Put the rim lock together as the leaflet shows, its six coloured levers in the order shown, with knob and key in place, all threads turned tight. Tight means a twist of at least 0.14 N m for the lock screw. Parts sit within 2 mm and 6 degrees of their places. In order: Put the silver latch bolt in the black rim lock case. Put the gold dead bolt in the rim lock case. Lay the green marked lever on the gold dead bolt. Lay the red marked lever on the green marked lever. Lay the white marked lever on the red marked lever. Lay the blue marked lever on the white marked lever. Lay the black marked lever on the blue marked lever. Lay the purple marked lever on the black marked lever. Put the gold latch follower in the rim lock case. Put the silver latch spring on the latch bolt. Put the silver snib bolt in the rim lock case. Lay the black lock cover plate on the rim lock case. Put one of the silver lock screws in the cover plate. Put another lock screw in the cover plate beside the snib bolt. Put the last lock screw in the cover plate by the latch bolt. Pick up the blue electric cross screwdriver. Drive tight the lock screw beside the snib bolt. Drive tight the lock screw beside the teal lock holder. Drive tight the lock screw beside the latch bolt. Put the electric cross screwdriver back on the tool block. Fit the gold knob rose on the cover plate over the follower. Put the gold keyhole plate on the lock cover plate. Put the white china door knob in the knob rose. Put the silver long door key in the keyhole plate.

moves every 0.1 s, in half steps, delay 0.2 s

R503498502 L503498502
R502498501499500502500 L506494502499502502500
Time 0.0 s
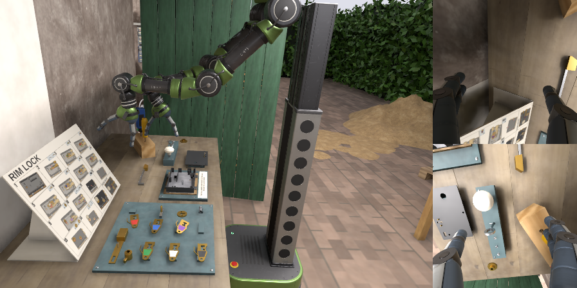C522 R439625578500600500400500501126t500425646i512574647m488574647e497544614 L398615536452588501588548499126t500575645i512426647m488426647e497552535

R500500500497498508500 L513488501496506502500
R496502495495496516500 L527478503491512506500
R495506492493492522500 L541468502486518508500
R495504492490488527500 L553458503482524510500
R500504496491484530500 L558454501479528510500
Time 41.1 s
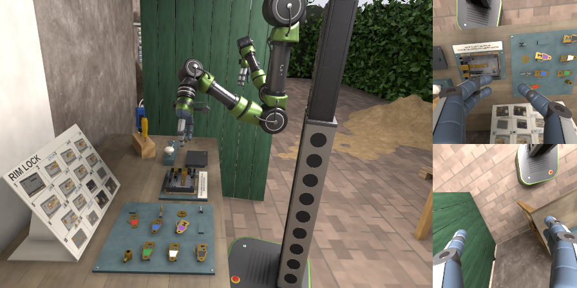C522 R547575691500600500461500408126t500425646i512574647m488574647e576576622 L478591479500600501485501401043t500531645i512471646m488470646e555577505

L509426419498508499500
L508442435
L506458454498504499500
L506476475
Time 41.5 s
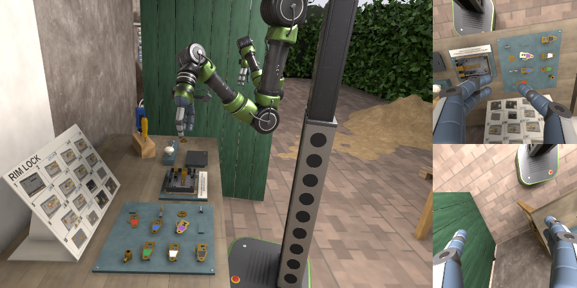C522 R547575691500600500461500408126t500425646i512574647m488574647e576576622 L479578465500600501480501402043t500531645i512471646m488470646e546577502

L504490489499502502500
hold
hold
L502498501500500500500
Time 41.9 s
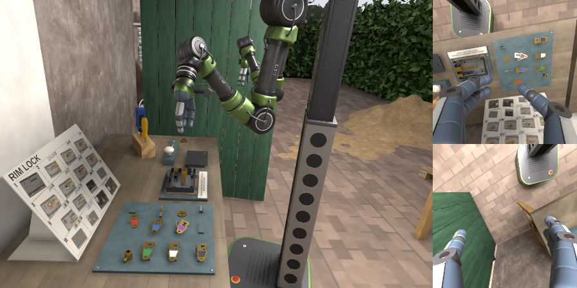C522 R547575691500600500461500408126t500425646i512574647m488574647e576576622 L479575462500600500479500402043t500531645i512471646m488470646e544576501

hold
hold
B500501503
B499504510
B499509522
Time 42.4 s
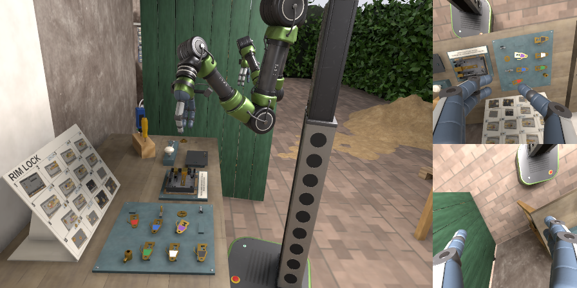C522 R547575691500600500461500408126t500425646i512574647m488574647e576576622 L479575462500600500479500402043t500531645i512471646m488470646e544576501

B498514534
B497519545
B496522554
B495525562
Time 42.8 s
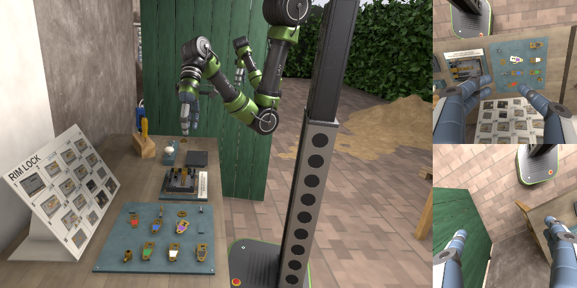C522 R536575684500600499468499405126t500425646i512574647m488574647e569576615 L486575450500600500486500401043t500531645i512471646m488470646e548576491

B494528568
B494530574
B494531577
B494531579
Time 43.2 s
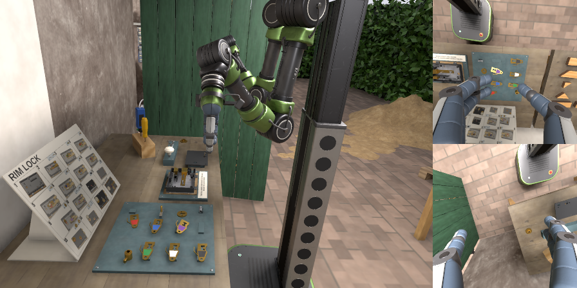C522 R511575659500600500487500401126t500425646i512574647m488574647e557576598 L507575420500600500505500400043t500531645i512471646m488470646e561576473

B493532578
L503500500 B493531576
B494529572
B495526567
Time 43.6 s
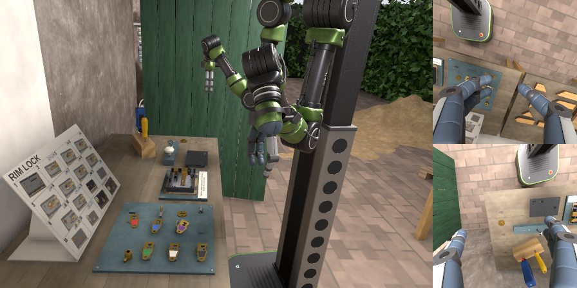C522 R488575624500600500510500401126t500425646i512574647m488574647e547576575 L540575391500600500529500404043t500531645i512471646m488470646e580576455

B496524560
B496520551
B497516540
B498512529
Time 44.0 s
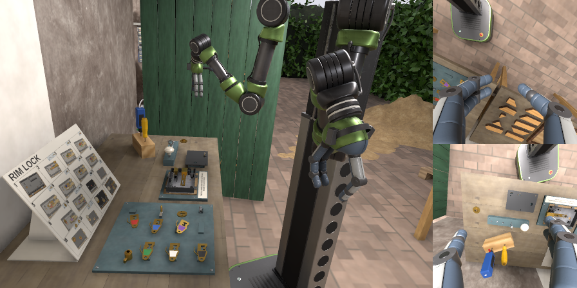C522 R476575592500600500529500404126t500425646i512574647m488574647e543576557 L573575373500600500547501412043t500531645i512471646m488470646e598576444

B499508518
hold
hold
hold
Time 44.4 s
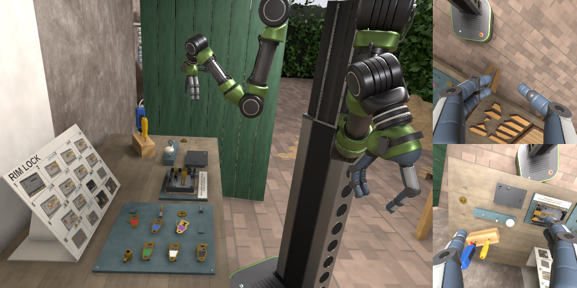C522 R473575579500600500537500407126t500425646i512574647m488574647e543576551 L586575368499600500553501415043t500531645i512471646m488470646e604576442

hold
hold
hold
hold
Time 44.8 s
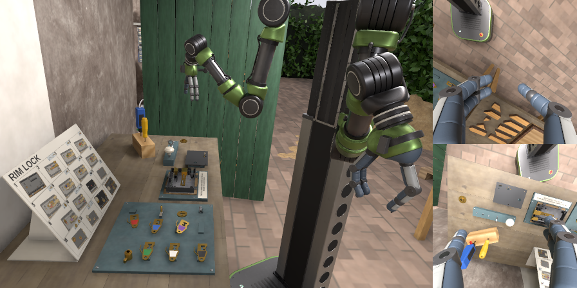C522 R473575580500600500536500407126t500425646i512574647m488574647e543576551 L585575369500600500553500415043t500531645i512471646m488470646e604576442

R503502501 L503504501
R501514502e500514500 L501512502e500514500
R501528502e498530501 L501526502e499530498
R501544502e498546501 L501542502e499544498
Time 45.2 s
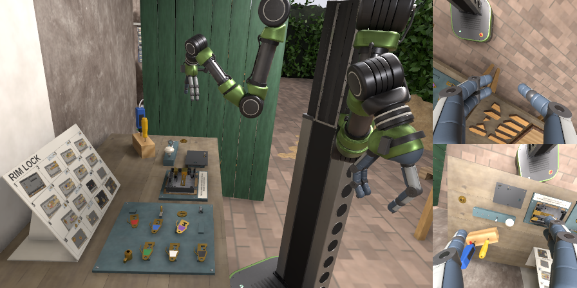C522 R473575579500600500536500407126t500425646i512574647m488574647e543577551 L586576368500600500553500415043t500531645i512471646m488470646e604577442

R503556501e504552498 L503556501e502552504
R503562501e506554499 L503562501e504554507
R503562501e506554499 L503562501e504554507
R503556501e502552499 L503558501e502552504
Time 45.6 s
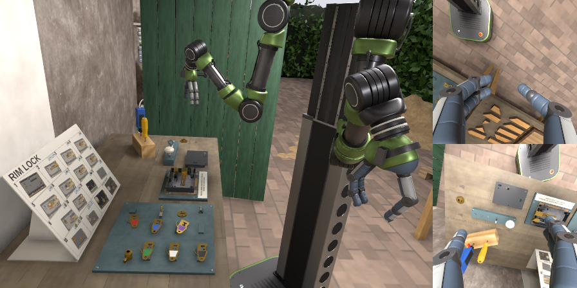C522 R473583580500600500536500407126t500425646i512574647m488574647e544585551 L586583368500600500553500415043t500531645i512471646m488470646e604585442

R501552502e500552500 L501554502e501552502
R501550502e500552500 L501552502e500552500
R501550502e498552501 L501550502e499552498
R503548501e498552501 L503548501e499552498
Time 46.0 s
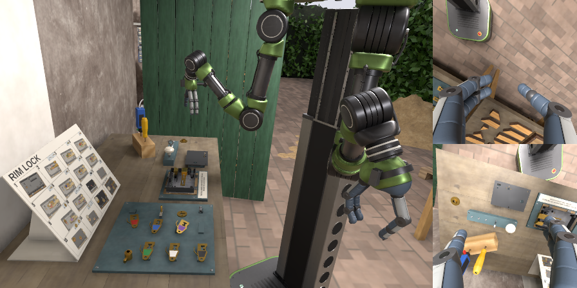C522 R473593580500600500536500407126t500425646i512574647m488574647e544594550 L586594368500600500553500415043t500531645i512471646m488470646e605594443

R503548501e498552501 L503548501e499552498
R503548501e498552501 L503548501e499552498
R501550502e498552501 L503550501e499552498
R501548502e496552500 L503548501e498552496
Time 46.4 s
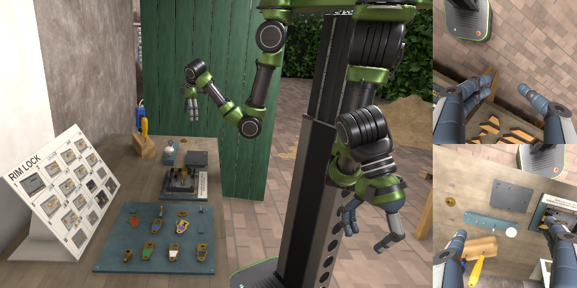C522 R473602580500600500536500407126t500425646i512574647m488574647e544603550 L586602368500600500553500415043t500531645i512471646m488470646e605603443

R501540502e490552503 L503540501e495552491
R503528501e489540501 L501526502e495540491
hold
hold
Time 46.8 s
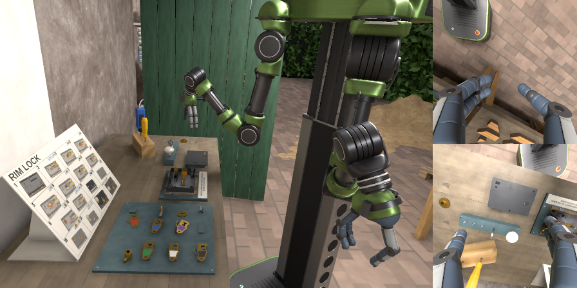C522 R473610580500600500536500407126t500425646i512574647m488574647e543611551 L586610368500600500553500415043t500531645i512471646m488470646e604612442

R503500501
hold
hold
R500504487500496500500t500503500i500497500m500497500
R498508467500494500500t500512500i500489500m500489500
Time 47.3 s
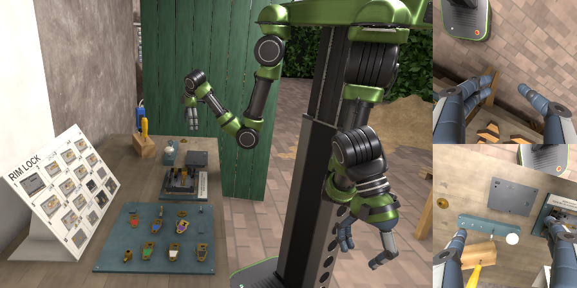C522 R473611580500600500536500407126t500425646i512574647m488574647e543612551 L586611368500600500553500415043t500531645i512471646m488470646e604612442

R496512437500486500500i500488500m500488500
R493518411500482500500t500511499i500489499m500489499
R491522389498476501500t500510499i500490499m500490499
R492526378498474501500t500511500i500489500m500489500
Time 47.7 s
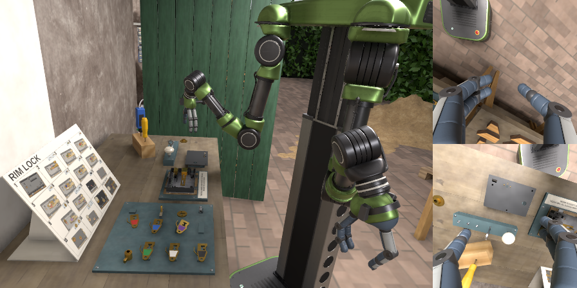C522 R472612573500600500541500409109t500436646i512563647m488563647e545613549 L586611368500600500553500415043t500531645i512471646m488470646e604612442

R492526373498472501500t500512500i500488500m500488500
R491526371498472501500t500513498i500487498m500487498 L503500501
R489526372498472501500t500512494i500488494m500488494
R489526372498474501500t500513488i500487488m500487488
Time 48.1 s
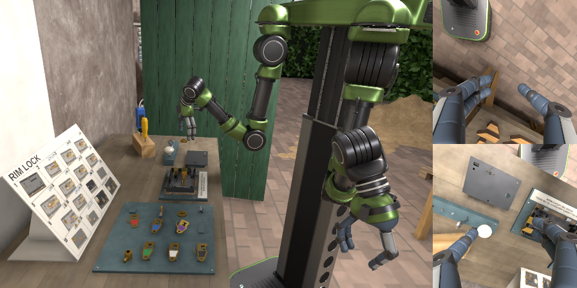C522 R471617552500600500555500416084t500449645i512550647m488550647e548613547 L586611368500600500553500415043t500531645i512471646m488470646e604612442

R489526372498474501500t500513486i500487486m500487486
R491526371498472501500t500510491i500491492m500491492
R489526372498472501500t500506498i500497499m500497499
R489526372498472501500t500501498i500499498m500499498
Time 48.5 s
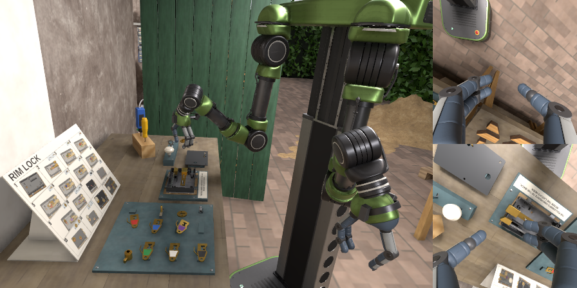C522 R468621530499600501567501426049t500466633i512532634m488532634e547613545 L586611368500600500553500415043t500531645i512471646m488470646e604612442

R489526372498474501500t500503499i500499499m500499499
R489526372498472501500t500511494i500492496m500492496
R489526372498472501500t500500499i500500499m500500499
R489524372498472501500t500499500i500500499m500500499
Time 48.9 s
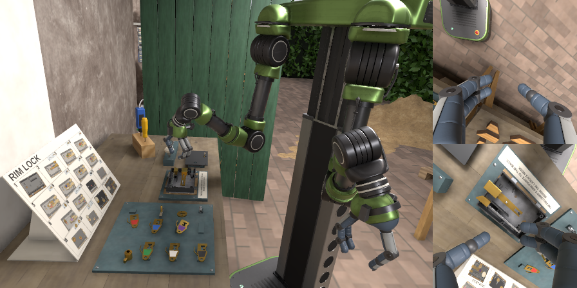C522 R466626508499600501578501438043t500470630i512530632m488530632e542612539 L586611368500600500553500415043t500531645i512471646m488470646e604612442

R490524374498474501500i500502500m500502500
R490524374498474501500
R490526374498472501500
R490526374498472501500
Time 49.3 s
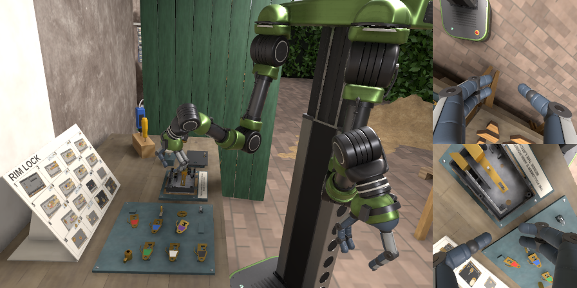C522 R464631485499600501587502451040t500471630i512528631m488528631e536610530 L586611368500600500553500415043t500531645i512471646m488470646e604612442

R489524372498472501500
R489524372498474501500
R490524374498474501500
R490524374498472501500
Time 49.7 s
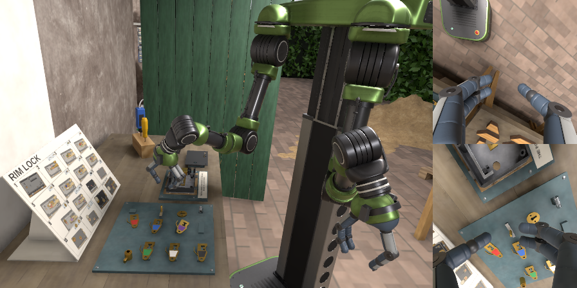C522 R462635463498600501594502467040t500471630i512528631m488528631e531605519 L586611368500600500553500415043t500531645i512471646m488470646e604612442

R490524374498472501500
R490524374498472501500
R488524375499474503500
R489524377499474503500
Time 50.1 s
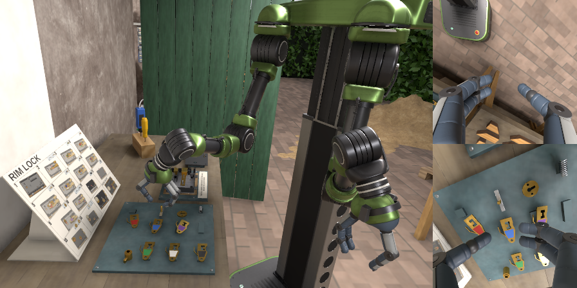C522 R460640441498600501598502482040t500471630i512528631m488528631e526598506 L586611368500600500553500415043t500531645i512471646m488470646e604612442

R489526386498476501500
R489528399498478501500
R492526430498484501500
R495522457498490501500
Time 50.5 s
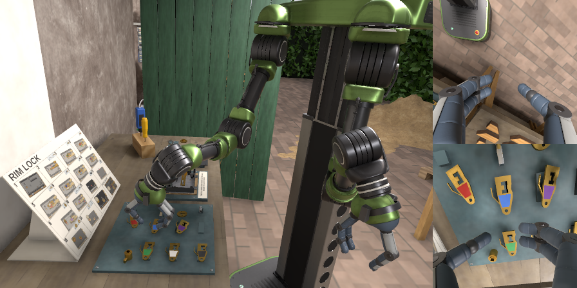C522 R458645420498600501600502497040t500471630i512528631m488528631e521586491 L586611368500600500553500415043t500531645i512471646m488470646e604612442

R498512483498494501500
R500504496
hold
hold
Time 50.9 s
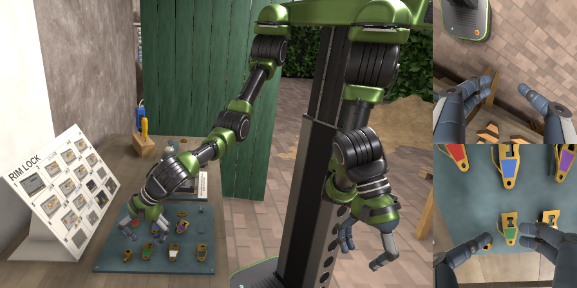C522 R457648412497600501600503504040t500471630i512528631m488528631e519580486 L586611368500600500553500415043t500531645i512471646m488470646e604612442

hold
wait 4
R498496505
hold
hold
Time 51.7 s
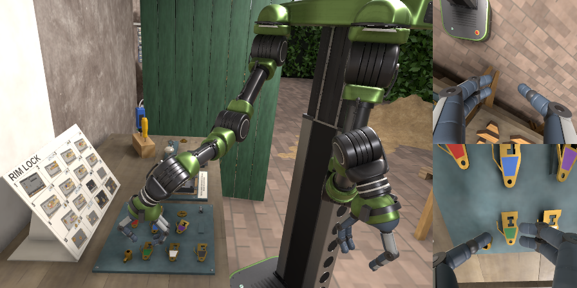C522 R457648412497600500600503504040t500471630i512528631m488528631e519581487 L586611368500600500553500415043t500531645i512471646m488470646e604612442

hold
R505502504
R505506504
R507514505
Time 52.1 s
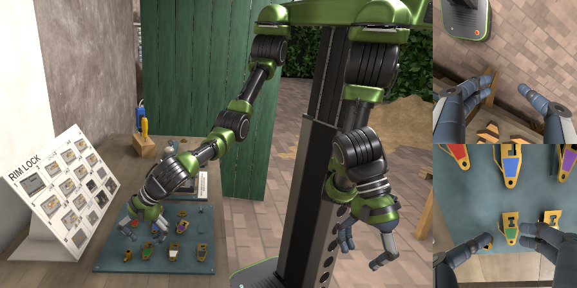C522 R457648412497600500600503504040t500471630i512528631m488528631e519581487 L586611368500600500553500415043t500531645i512471646m488470646e604612442

R507520505498502501500
R507526505
R507528505
R505522504
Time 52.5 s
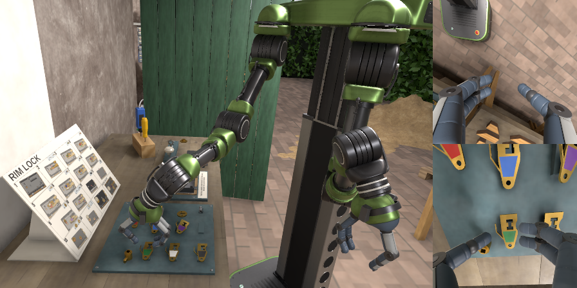C522 R458652412497600500600503503040t500471630i512528631m488528631e520581487 L586611368500600500553500415043t500531645i512471646m488470646e604612442

R502514504
hold
hold
hold
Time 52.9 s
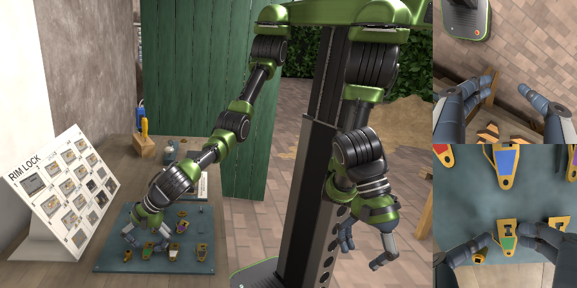C522 R459655412497600500600503503040t500471630i512528631m488528631e520581487 L586611368500600500553500415043t500531645i512471646m488470646e604612442

Rt500504500i500496500m500496500
Rt500505500i500495500m500495500
Rt500505500i500495500m500495500
Rt500505500i500495500m500495500
Rt500501500i500499500m500499500
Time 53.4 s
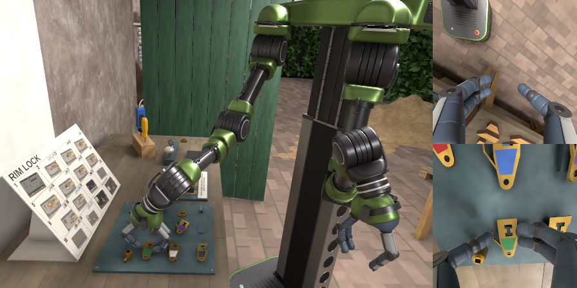C522 R459655412497600500600503503032t500475630i512525631m488525631e520581487 L586611368500600500553500415043t500531645i512471646m488470646e604612442

Rt500502498i500499499m500499499
Rt500503498i500499499m500499499
hold
Rt500504498i500497499m500497499
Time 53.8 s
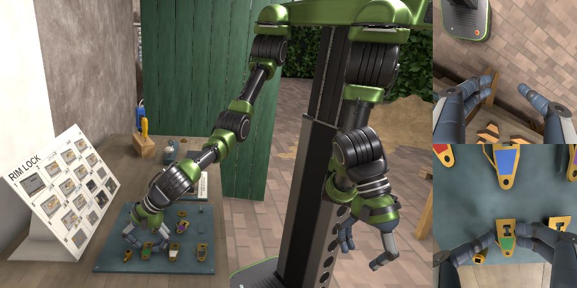C522 R459655412497600500600503503029t500477629i512523630m488523630e520581487 L586611368500600500553500415043t500531645i512471646m488470646e604612442

Rt500505498m500496499
Ri500496499
Rt500505498
hold
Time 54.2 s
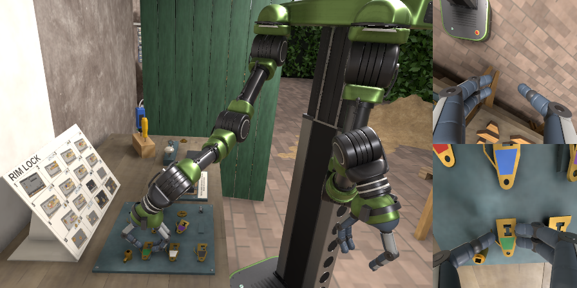C522 R459655412497600500600503503029t500477629i512523630m488523630e520581487 L586611368500600500553500415043t500531645i512471646m488470646e604612442

R502498504
R502494504
R501488502
R501480502
R501472502
R502470504
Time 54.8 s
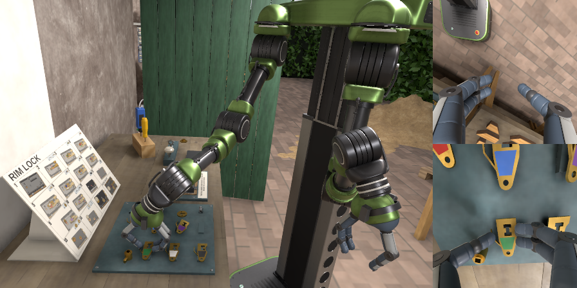C522 R459654412497600500600503503029t500477629i512523630m488523630e520581487 L586611368500600500553500415043t500531645i512471646m488470646e604612442

R500468504
R500468509
R502472526
R508476553
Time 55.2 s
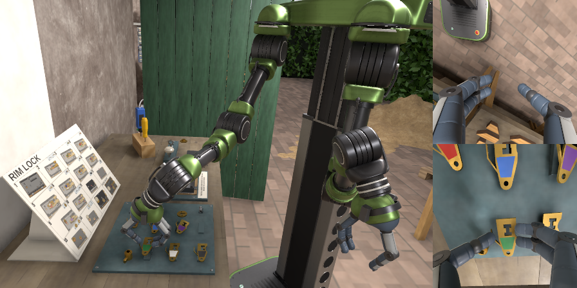C522 R459649412497600500600503503029t500477629i512523630m488523630e521583488 L586611368500600500553500415043t500531645i512471646m488470646e604612442

R513484584
R517490613
R521494634
R520496644501500502500
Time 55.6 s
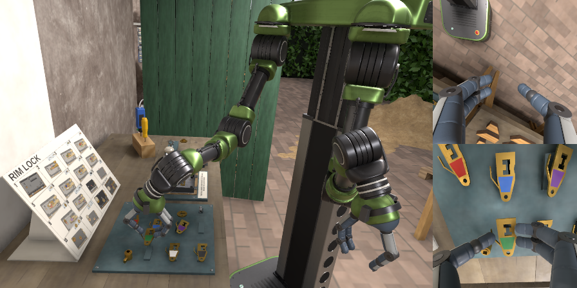C522 R460646422497600500600503503029t500477629i512523630m488523630e525593499 L586611368500600500553500415043t500531645i512471646m488470646e604612442

R521496645
R521496645
R521496645501500502500
R521496645
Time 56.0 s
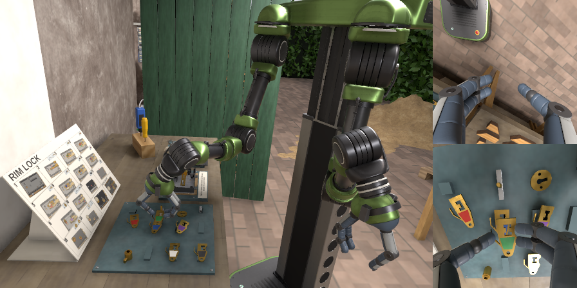C522 R463645446496600499600504503029t500477629i512523630m488523630e533606519 L586611368500600500553500415043t500531645i512471646m488470646e604612442

R521496645
R521496645501500502500
R521498645
R521498645
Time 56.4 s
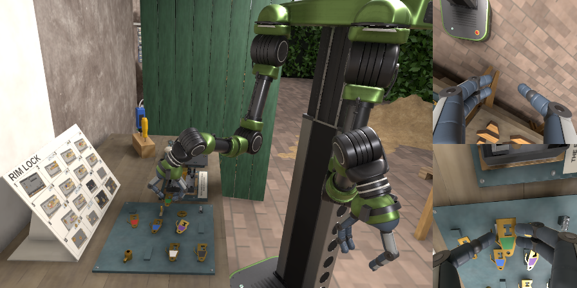C522 R466645470495600499600505503029t500477629i512523630m488523630e544612536 L586611368500600500553500415043t500531645i512471646m488470646e604612442

R522498644501500502500
R521496643
R521500634501502502500
R518506615
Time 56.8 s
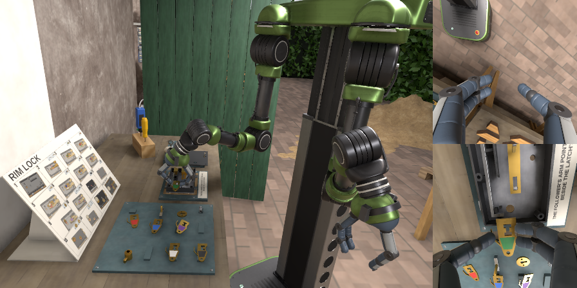C522 R470644495494600499600506503029t500477629i512523630m488523630e557613550 L586611368500600500553500415043t500531645i512471646m488470646e604612442

R514512586501500502500
R508516553501500502500
R504512525
R501508511
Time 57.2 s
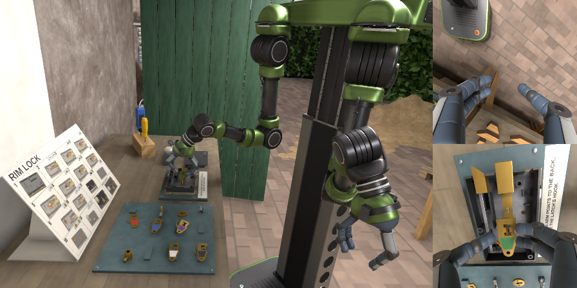C522 R473646514494600499600507503029t500477629i512523630m488523630e568612555 L586611368500600500553500415043t500531645i512471646m488470646e604612442

hold
hold
hold
hold
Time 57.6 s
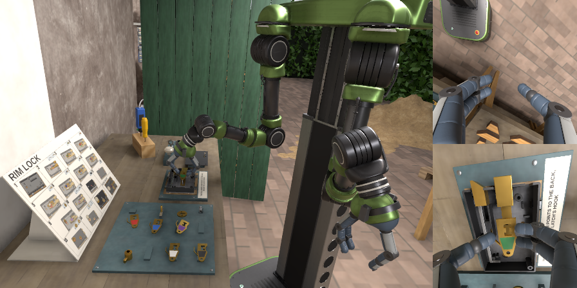C522 R473647516493600499600507503029t500477629i512523630m488523630e569612556 L586611368500600500553500415043t500531645i512471646m488470646e604612442

hold
hold
hold
Rt500504499i500495498m500495498
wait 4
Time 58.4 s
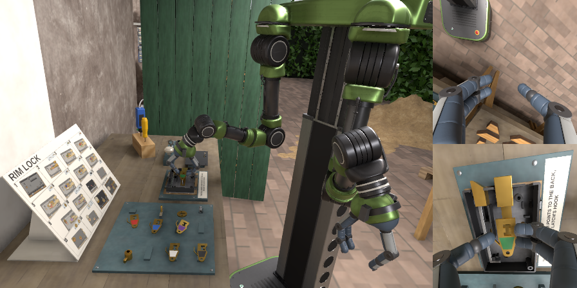C522 R473647516493600499600507503028t500477629i512522630m488522630e569612556 L586611368500600500553500415043t500531645i512471646m488470646e604612442

R502500499
hold
hold
hold
hold
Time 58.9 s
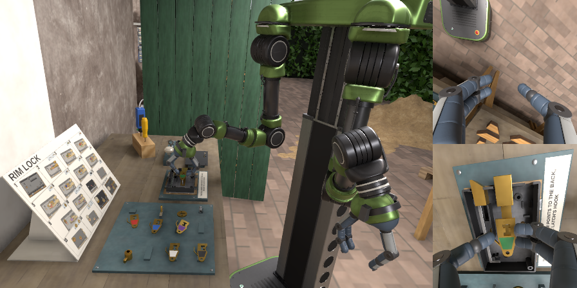C522 R473647515493600499600507503028t500476630i512522630m488522630e569612556 L586611368500600500553500415043t500531645i512471646m488470646e604612442

R503500501499502503500
R505502502
R507502501498502505500
R507504501499502507500
R504506500499502507500
R503508501
